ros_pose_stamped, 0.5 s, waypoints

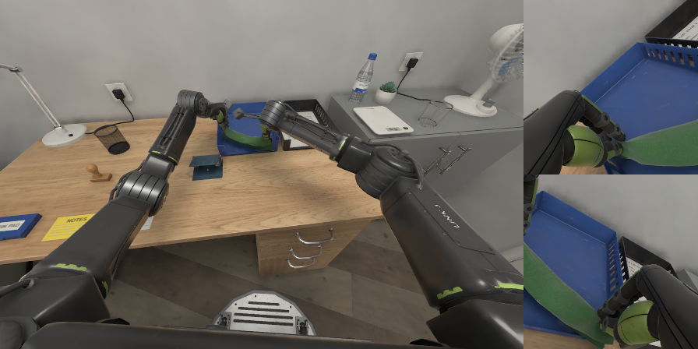R 680 18 821, 22 8 -97, 97 -7 21, 0, tips 14 39 125, 23 49 125, 5 50 125, -10 43 56, -22 42 51. L 744 196 820, 21 -11 -97, -97 7 -22, 0, tips 15 -40 126, 25 -50 126, 6 -51 125, -10 -43 56, -22 -42 51. Base. Camera 103 5 1230, 67 3 -74, 5 -100 0
right_pose: {position: {x: 0.6804, y: 0.0178, z: 0.8207}, orientation: {x: 0.723, y: 0.681, z: 0.106, w: 0.046}}
right_gripper: {position: 0.0000}
right_thumb: {thumb_x: 0.0140, thumb_y: 0.0388, thumb_z: 0.1250}
right_index: {index_x: 0.0227, index_y: 0.0493, index_z: 0.1253}
right_middle: {middle_x: 0.0052, middle_y: 0.0505, middle_z: 0.1252}
right_ring: {ring_x: -0.0100, ring_y: 0.0430, ring_z: 0.0560}
right_little: {little_x: -0.0220, little_y: 0.0419, little_z: 0.0510}
left_pose: {position: {x: 0.7442, y: 0.1962, z: 0.8200}, orientation: {x: -0.671, y: 0.732, z: -0.112, w: 0.039}}
left_gripper: {position: 0.0000}
left_thumb: {thumb_x: 0.0148, thumb_y: -0.0396, thumb_z: 0.1256}
left_index: {index_x: 0.0252, index_y: -0.0498, index_z: 0.1255}
left_middle: {middle_x: 0.0056, middle_y: -0.0508, middle_z: 0.1248}
left_ring: {ring_x: -0.0101, ring_y: -0.0427, ring_z: 0.0557}
left_little: {little_x: -0.0219, little_y: -0.0415, little_z: 0.0509}
base: {forward: 0.0000, left: 0.0000, turn_left: 0.000}

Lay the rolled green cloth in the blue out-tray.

right_pose: {position: {x: 0.7105, y: 0.0148, z: 0.7875}, orientation: {x: 0.713, y: 0.676, z: 0.154, w: 0.099}}
right_thumb: {thumb_x: 0.0189, thumb_y: 0.0734, thumb_z: 0.1082}
right_index: {index_x: 0.0188, index_y: 0.0335, index_z: 0.1179}
right_middle: {middle_x: 0.0049, middle_y: 0.0360, middle_z: 0.1167}
right_ring: {ring_x: -0.0104, ring_y: 0.0426, ring_z: 0.0559}
right_little: {little_x: -0.0213, little_y: 0.0410, little_z: 0.0509}
left_pose: {position: {x: 0.7746, y: 0.1940, z: 0.7872}, orientation: {x: -0.661, y: 0.727, z: -0.163, w: 0.090}}
left_thumb: {thumb_x: 0.0188, thumb_y: -0.0746, thumb_z: 0.1082}
left_index: {index_x: 0.0187, index_y: -0.0339, index_z: 0.1179}
left_middle: {middle_x: 0.0044, middle_y: -0.0371, middle_z: 0.1171}
left_ring: {ring_x: -0.0106, ring_y: -0.0423, ring_z: 0.0560}
left_little: {little_x: -0.0215, little_y: -0.0415, little_z: 0.0509}
base: {forward: 0.0000, left: -0.0001, turn_left: 0.000}
